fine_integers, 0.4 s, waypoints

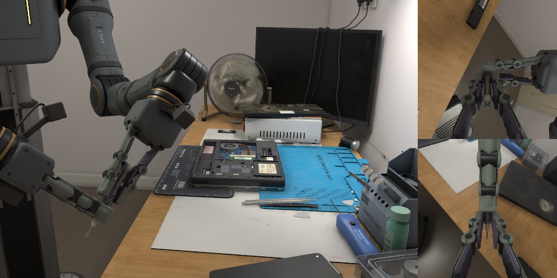R 610 -9 155, 17 71 -68, 97 0 25, 13. L 604 25 177, 18 -70 -69, -17 -71 68, 13. Camera 1118 -200 427, -75 59 -30, 62 78 0
60998,-912,15513,-17211,-19183,-9901,1272,60432,2513,17719,23466,-1110,3022,1317

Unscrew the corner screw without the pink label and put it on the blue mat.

60976,-922,15499,-17220,-19180,-9893,3586,60435,2487,17753,23461,-1119,3028,1
